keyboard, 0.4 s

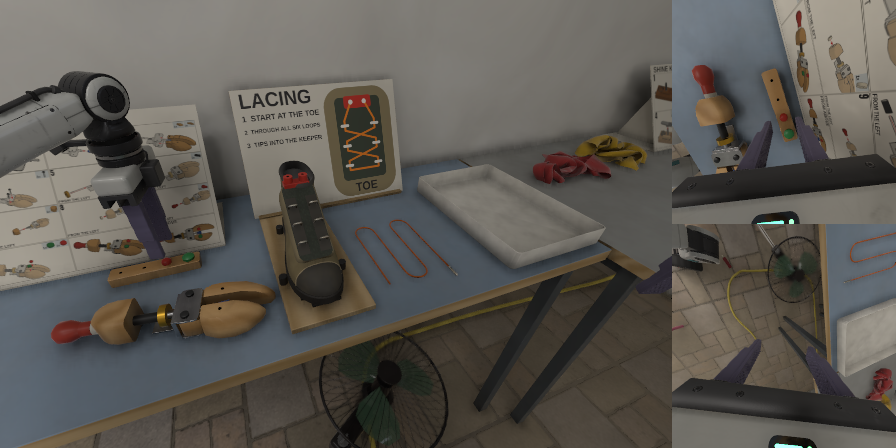R 375 282 202, 13 94 31, 4 -32 95, 84. L -330 357 439, 0 100 0, -20 0 98, 43. Base. Head 4 36. Camera 427, 0 58 81, 100 0 0

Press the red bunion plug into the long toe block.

L> a1 f19 x11
